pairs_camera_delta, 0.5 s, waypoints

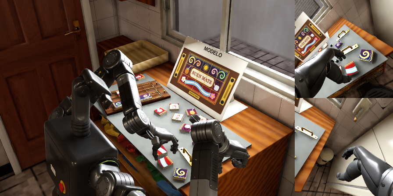R 271 226 1044, 7 83 55, 92 -26 28, 58, tips 15 10 125, 24 83 125, 7 83 126, -10 40 66, -22 39 60. L 69 219 1247, 7 84 55, -87 32 -39, 62, tips 15 -8 125, 24 -85 125, 6 -86 125, -10 -41 66, -22 -39 60. Base. Camera 1811, -7 -84 -54

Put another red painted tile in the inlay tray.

R: grip=+1 thumb thumb_x=+0 thumb_y=+0 thumb_z=+0 index index_x=+0 index_y=+0 index_z=+0 middle middle_x=+0 middle_y=+1 middle_z=+0 ring ring_x=+0 ring_y=+0 ring_z=+0 little little_x=+0 little_y=+0 little_z=+0 | L: position x=+1 y=+18 z=+9 rotation rx=+0.1 ry=+0.0 rz=-0.2 grip=+1 thumb thumb_x=+0 thumb_y=+0 thumb_z=+0 index index_x=+0 index_y=+0 index_z=+0 middle middle_x=+0 middle_y=+0 middle_z=+0 ring ring_x=+0 ring_y=+0 ring_z=-1 little little_x=+0 little_y=+0 little_z=+0 | base forward=+0 left=+0 turn_left=+0.0
